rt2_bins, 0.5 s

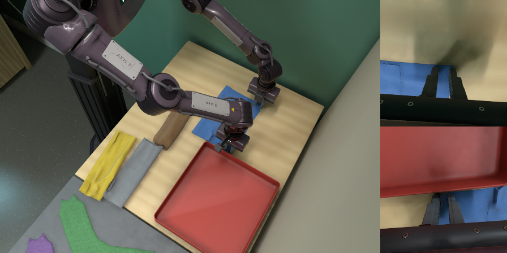R 506 -71 814, 1 0 -100, -98 19 -1, 14. L 547 164 814, 2 -1 -100, 99 -16 2, 17. Base. Camera 561 -633 1957, -17 45 -88, 92 40 2

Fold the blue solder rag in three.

0 123 129 128 128 128 128 255 123 129 127 128 128 128 244 128 128 128
